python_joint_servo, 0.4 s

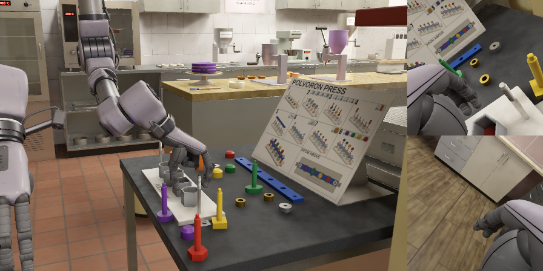R joints 39 -20 31 147 38 -152, 620 59 124, 0 0 -100, 100 0 0, 96, tips 15 -12 123, 26 105 124, 5 106 125, -16 106 122, -40 102 103. L joints -6 3 78 -36 -76 102, 350 397 63, 2 0 -100, 2 -100 0, 51, tips 15 -13 124, 23 -80 126, 5 -80 125, -11 -40 62, -27 -38 56. Torso joints 725. Base. Camera 1143 117 397, -90 35 -25, 37 93 0
right.servo_j([0.689, -0.345, 0.536, 2.562, 0.666, -2.650])
right.gripper.move(0.096)
right.move_thumb(0.015, -0.012, 0.123)
right.move_index(0.026, 0.105, 0.124)
right.move_middle(0.005, 0.106, 0.125)
right.move_ring(-0.016, 0.106, 0.122)
right.move_little(-0.040, 0.102, 0.103)
left.servo_j([-0.097, 0.044, 1.362, -0.628, -1.319, 1.774])
left.gripper.move(0.051)
left.move_thumb(0.015, -0.013, 0.124)
left.move_index(0.023, -0.080, 0.126)
left.move_middle(0.005, -0.080, 0.125)
left.move_ring(-0.011, -0.040, 0.062)
left.move_little(-0.027, -0.038, 0.056)
torso.move(0.725)
base.move(0.000, 0.000, 0.000)

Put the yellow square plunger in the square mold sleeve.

right.servo_j([0.690, -0.345, 0.535, 2.561, 0.666, -2.650])
left.servo_j([-0.015, 0.075, 1.465, -0.583, -1.430, 1.594])
left.gripper.move(0.052)
left.move_index(0.024, -0.080, 0.126)
left.move_middle(0.005, -0.079, 0.125)
left.move_ring(-0.011, -0.040, 0.066)
left.move_little(-0.027, -0.038, 0.059)
